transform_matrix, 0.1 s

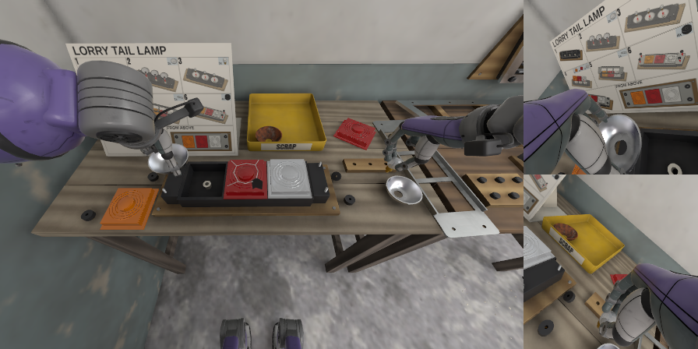R 420 -298 118, 0 0 -100, 97 23 0, 15, tips 15 32 124, 23 59 124, 6 63 124, -10 43 56. L 431 212 115, 0 0 -100, -79 -61 0, 54, tips 15 0 125, 16 -94 126, 6 -44 63, -10 -42 56. Base. Head 0 54. Camera 155 0 436, 58 0 -81, 0 -100 0
right matrix: -0.229 0.973 -0.004 0.420 0.973 0.229 0.000 -0.298 0.001 -0.004 -1.000 0.118; gripper: 0.015; thumb: 0.015 0.032 0.124; index: 0.023 0.059 0.124; middle: 0.006 0.063 0.124; ring: -0.010 0.043 0.056
left matrix: 0.609 -0.793 -0.002 0.431 -0.793 -0.609 0.001 0.212 -0.003 0.001 -1.000 0.115; gripper: 0.054; thumb: 0.015 0.000 0.125; index: 0.016 -0.094 0.126; middle: 0.006 -0.044 0.063; ring: -0.010 -0.042 0.056
base: 0.000 0.000 0.000
head: -0.001 0.948

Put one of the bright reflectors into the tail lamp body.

right matrix: -0.230 0.973 -0.003 0.420 0.973 0.230 0.001 -0.298 0.002 -0.003 -1.000 0.118; gripper: 0.000; thumb: 0.019 0.062 0.111; index: 0.021 0.046 0.118; middle: 0.005 0.047 0.116
left matrix: 0.670 -0.743 -0.003 0.428 -0.743 -0.670 0.001 0.166 -0.003 0.001 -1.000 0.112; gripper: 0.039; thumb: 0.016 -0.013 0.126; index: 0.016 -0.081 0.127; middle: 0.006 -0.045 0.063
head: -0.001 0.946
